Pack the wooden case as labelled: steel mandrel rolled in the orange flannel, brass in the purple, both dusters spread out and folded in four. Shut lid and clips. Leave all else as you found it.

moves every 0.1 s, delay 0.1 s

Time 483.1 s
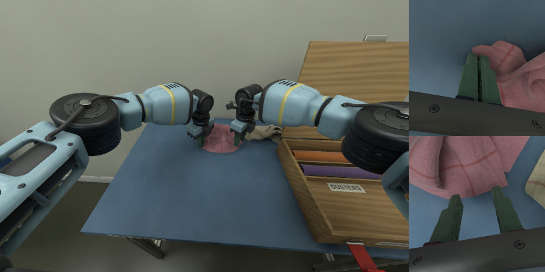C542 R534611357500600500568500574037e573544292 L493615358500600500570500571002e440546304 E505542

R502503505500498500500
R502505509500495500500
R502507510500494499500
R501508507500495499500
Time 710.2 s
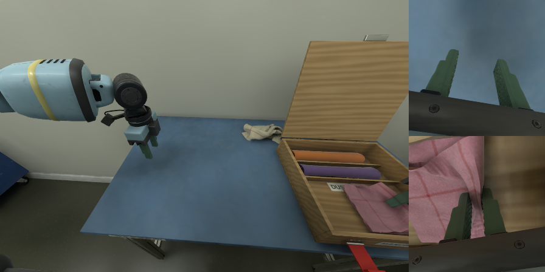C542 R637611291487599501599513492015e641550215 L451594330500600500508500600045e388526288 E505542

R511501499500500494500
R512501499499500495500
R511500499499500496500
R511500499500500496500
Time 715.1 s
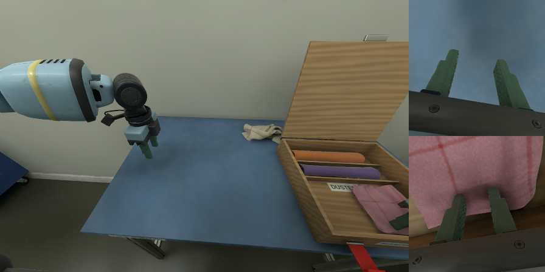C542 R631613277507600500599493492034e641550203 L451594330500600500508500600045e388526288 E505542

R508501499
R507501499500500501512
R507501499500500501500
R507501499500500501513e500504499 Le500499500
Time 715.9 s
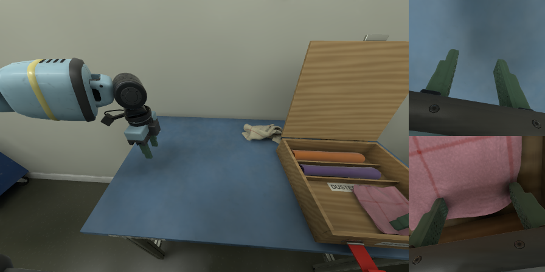C542 R637613277503600500600497492079e640550201 L451594330500600500508500600045e388526288 E505542

hold
hold
hold
R501497500500500499497
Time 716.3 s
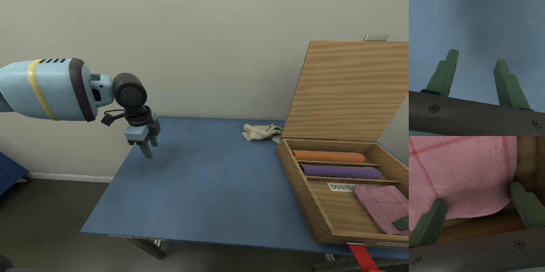C542 R638613276503600500600497492080e640550201 L451594330500600500508500600045e388526288 E505542

R500493500500500499505
R499488501500500500510
R497484502500500501496
R495479503500499501495
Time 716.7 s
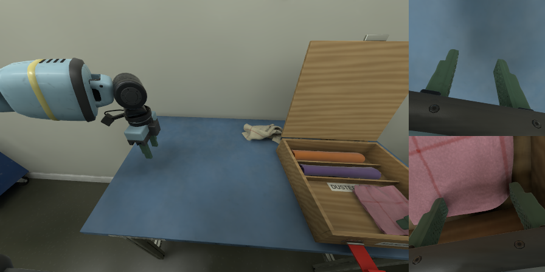C542 R638609277503600500600497492082e640550200 L451594330500600500508500600045e388526288 E505542

R493475506500498501491
R491472515500497501500
R488471523500496501487
R485472527499496501500
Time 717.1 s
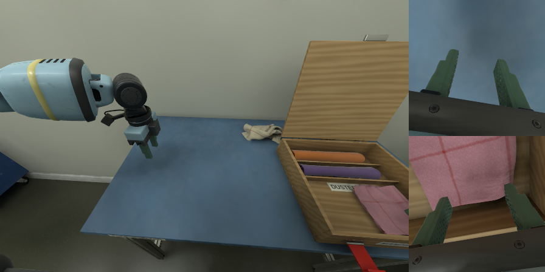C542 R635598281502600501600498495060e641549204 L451594330500600500508500600045e388526288 E505542

R483475527499496501494
R480478524500495501500
R477482521500495501494
R475485519500495500500
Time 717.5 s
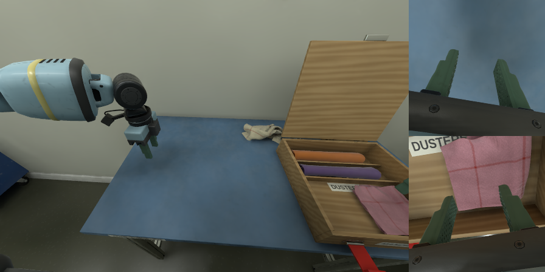C542 R627587292501600500600499502047e641547217 L451594330500600500508500600045e388526288 E505542

R475488516500495500500e496492521 Le500500500
R479492512500496500500
R485495509500497500500
R491498504
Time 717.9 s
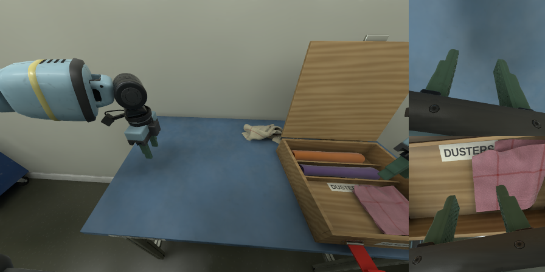C542 R618583298501600500600499509047e639545226 L451594330500600500508500600045e388526288 E505542

R497499501501500500497
R500500500
hold
hold
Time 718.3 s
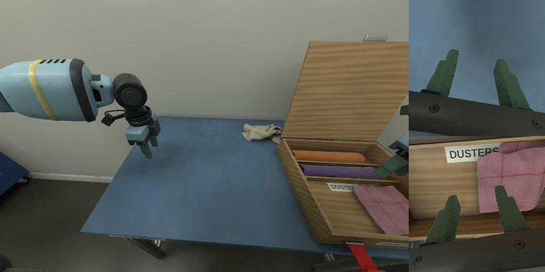C542 R616583299501600501600499509044e639544228 L451594330500600500508500600045e388526288 E505542

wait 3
B506505500
B515512500
R498500503499500500500 B521516500
B519515500
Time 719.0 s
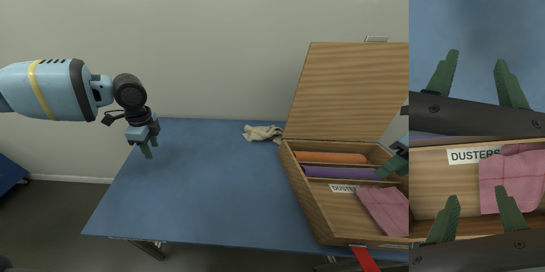C542 R616583299500600501600500509044e638545229 L450593330500600501508499600045e387526289 E505542

B511509500
R502500496
hold
hold
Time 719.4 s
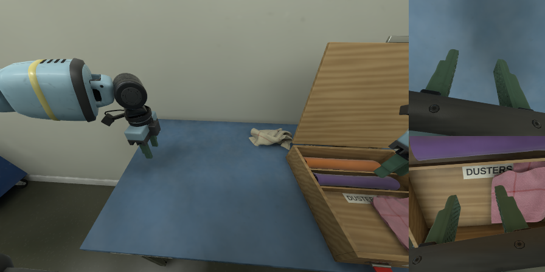C542 R616583299501600500600499509044e639544228 L451594330500600500508500600045e388526287 E505542

hold
hold
hold
hold
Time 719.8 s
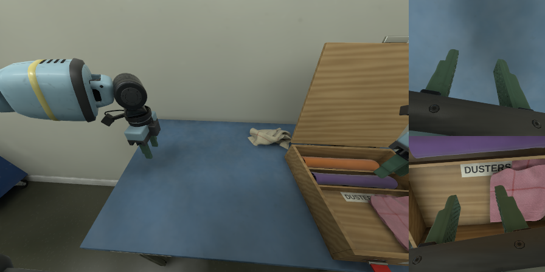C542 R616583299501600500600499509044e639544228 L451594330500600500508500600045e388526287 E505542

hold
hold
R493500502500497500500
R485500503500493500500
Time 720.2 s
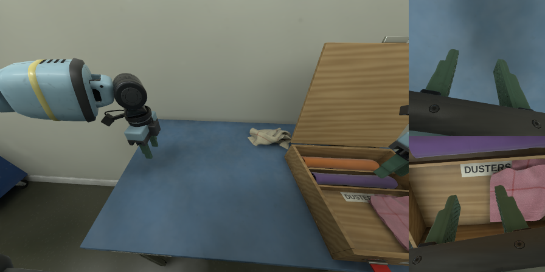C542 R616583299501600500600499510044e639544228 L451594330500600500508500600045e388526288 E505542

R477501506500489500500
R471501508500487500500
R466502511500484500500
R464502513500482501497
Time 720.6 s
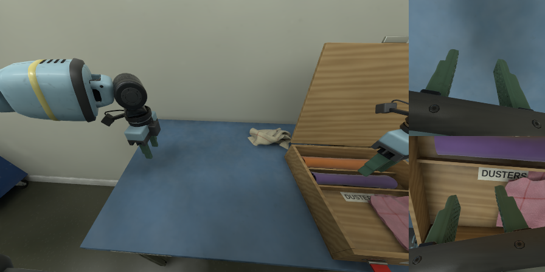C542 R603583303501600500595499530044e637544236 L451594330500600500508500600045e388526288 E505542

R464503514500481501500
R465503514500482500500e488494528
R467503515500482500500
R468503516500481501500
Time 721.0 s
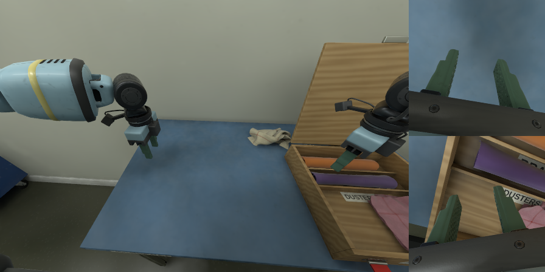C542 R590584308501600500585499552041e633543245 L451594330500600500508500600045e388526288 E505542

R469505517500481501500
R471504518500482500497
R472504519500482500500
R472505520500482500500
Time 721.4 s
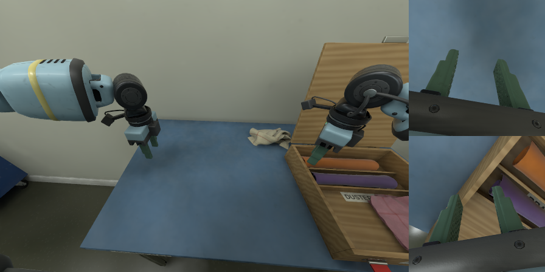C542 R577586315500600499567500574038e626542257 L451594330500600500508500600045e388526288 E505542

R472506522501482500500
R473506523501482500500
R474507525500481501500
R476508526500481500497
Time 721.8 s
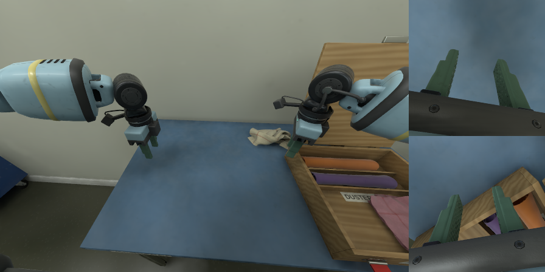C542 R565588325500600500544500590038e617543268 L451594330500600500508500600045e388526288 E505542

R479508527500482500500e475500521
R482508527500482500500e475500519
R486508527501482500500e476502517
R490508528501481500500
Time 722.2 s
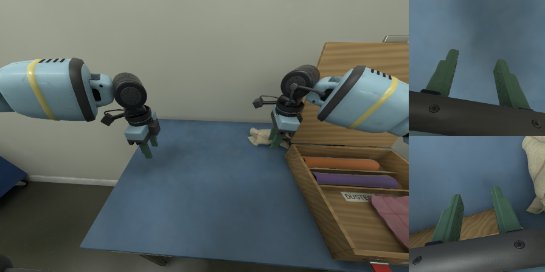C542 R556592337500600499518501598035e606544278 L451594330500600500508500600045e388526288 E505542

R493510531500481500500
R494511533500482500497
R496511534501482500500
R497511533501482500500
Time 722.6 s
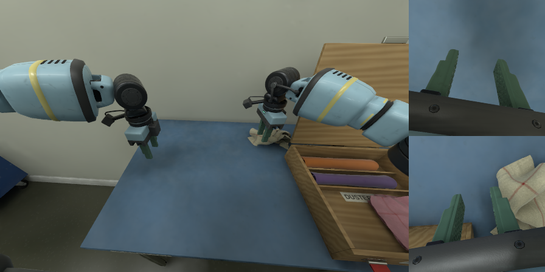C542 R553597351500600499490501600032e594546285 L451594330500600500508500600045e388526288 E505542

R499512528501483500500
R500512522500486500500
R501511516500492500500
R501510511501497500500
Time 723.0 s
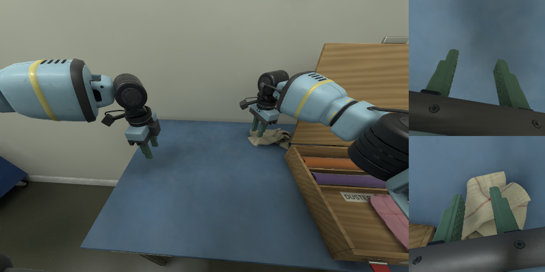C542 R552602362500600499468501595032e580548290 L451594330500600500508500600045e388526288 E505542

R501509507
R501506504
R500503502
hold
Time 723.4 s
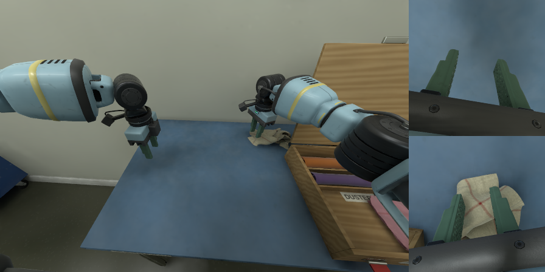C542 R553605365500600500467500594032e575550292 L451594330500600500508500600045e388526288 E505542

hold
hold
R502505500
R502511501
R502515501
